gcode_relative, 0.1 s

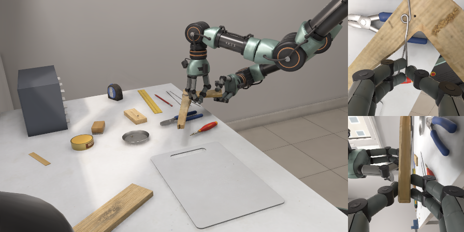R 545 59 843, 21 98 1, -1 1 -100, 9, tips 0 -14 145, 12 12 146, -12 11 146. L 585 156 850, 0 5 -100, -49 -87 -4, 0, tips 0 8 145, 12 -7 146, -12 -7 146. Camera 149 1296 1302, 39 -83 -39, -91 -41 -6

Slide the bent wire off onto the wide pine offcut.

T1 G91 G1 X0.0 Y0.0 Z0.0 A0.0 B0.0 C0.0 S0.0
T2 G91 G1 X-0.7 Y-1.1 Z-0.2 A0.2 B-0.1 C1.0 S0.0
